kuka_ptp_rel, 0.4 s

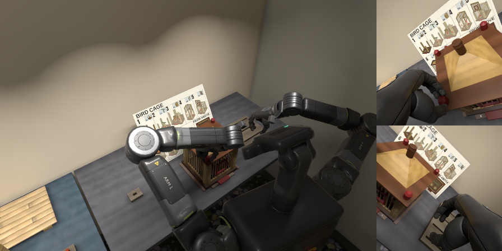R joints 105 72 -77 129 84 -77 39, 411 -240 237, 0 0 -100, 94 34 0, 28, tips 15 25 125, 23 68 126, 6 68 125, -10 40 66, -22 39 59. L joints 125 15 -98 121 86 -98 127, 381 25 220, 0 0 -100, -90 -43 0, 16, tips 15 -31 125, 24 -62 125, 7 -63 126, -10 -40 64, -21 -40 57. Torso joints 244. Base. Camera -188 357 1013, 67 -29 -68, -42 -91 -2

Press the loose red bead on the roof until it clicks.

R: PTP_REL {A1 -0.01, A2 -0.04, A3 0.00, A4 -0.05, A5 -0.01, A6 0.00, A7 -0.01}
L: PTP_REL {A1 0.72, A2 0.57, A3 0.84, A4 -0.26, A5 0.92, A6 -0.51, A7 -0.96}
L: GRIP(26.8)
L: SET_thumb({thumb_x -0.1, thumb_y 3.5, thumb_z 0.0})
L: SET_index({index_x -0.1, index_y -4.9, index_z 0.0})
L: SET_middle({middle_x -0.1, middle_y -5.0, middle_z -0.2})
L: SET_little({little_x -0.8, little_y 0.1, little_z 1.8})
